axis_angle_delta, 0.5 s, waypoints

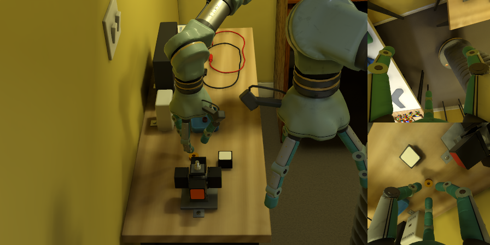R 603 -190 57, 0 0 -100, 100 1 0, 34, tips 0 -25 146, 22 12 147, -22 12 147. L 512 229 305, 0 0 -100, 0 -100 0, 142, tips 0 82 147, 71 -41 147, -71 -41 147. Camera 783 786 862, -13 -79 -60, -97 21 -7

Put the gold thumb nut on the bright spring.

right position: -0.1 0.0 -4.5; rotation: -0.10 -0.03 0.99 0.6; gripper: 3.4; thumb: 0.0 0.0 0.0; index: 0.0 0.0 0.0; middle: 0.0 0.0 0.0
left position: 0.0 0.0 0.0; rotation: 0.21 -0.97 -0.14 0.1
